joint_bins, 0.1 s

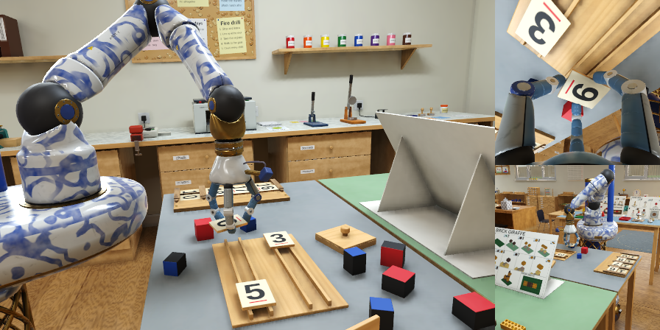R joints -25 50 -65 131 69 48 102, 356 -165 828, 0 1 -100, -98 18 0, 52, tips 0 -30 145, 32 16 146, -33 17 146. Torso joints 521. Base. Camera -24 -777 1118, 56 80 -23, 81 -58 -4

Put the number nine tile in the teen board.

120 123 128 124 118 128 117 64 128 128 128 128 128 128 128 128 128 128 128 128 128
